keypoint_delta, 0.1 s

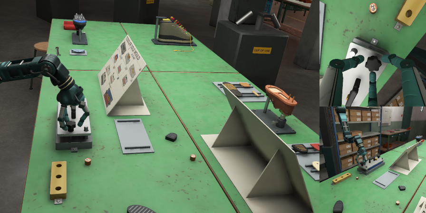R -272 642 1084, 0 100 0, -99 0 -16, 49, tips 0 -33 153, 29 17 152, -28 16 152. Base. Camera 746, 5 44 90, 99 -11 0

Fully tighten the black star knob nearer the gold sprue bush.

R500497500505499500496499499t500500500i500500500m500500500 B500500500
